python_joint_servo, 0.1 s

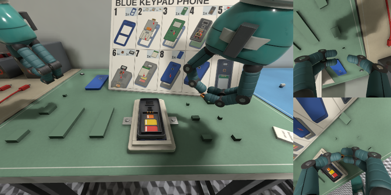R joints 100 49 -88 121 -104 69 34, 409 -39 67, 23 12 -97, -43 -88 -21, 1, tips 0 -11 129, 12 6 129, -12 9 131. L joints 92 100 -92 134 -100 67 139, 361 347 76, 18 7 -98, 14 99 9, 22, tips 0 20 130, 12 -19 131, -12 -19 130. Torso joints 470. Base. Head 17 34. Camera 192 25 189, 79 24 -56, 29 -96 0
right.servo_j([1.753, 0.850, -1.528, 2.103, -1.822, 1.207, 0.588])
right.gripper.move(0.001)
right.move_thumb(0.000, -0.011, 0.129)
right.move_index(0.012, 0.006, 0.129)
right.move_middle(-0.012, 0.009, 0.131)
left.servo_j([1.600, 1.739, -1.598, 2.344, -1.743, 1.164, 2.425])
left.gripper.move(0.022)
left.move_thumb(0.000, 0.020, 0.130)
left.move_index(0.012, -0.019, 0.131)
left.move_middle(-0.012, -0.019, 0.130)
torso.move(0.470)
base.move(0.000, 0.000, 0.000)
head.move(0.291, 0.599)

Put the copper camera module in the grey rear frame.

right.servo_j([1.795, 0.741, -1.527, 2.053, -1.803, 1.195, 0.295])
right.gripper.move(0.000)
right.move_thumb(0.000, -0.008, 0.127)
right.move_middle(-0.012, 0.005, 0.129)
left.servo_j([1.600, 1.740, -1.598, 2.344, -1.743, 1.163, 2.424])
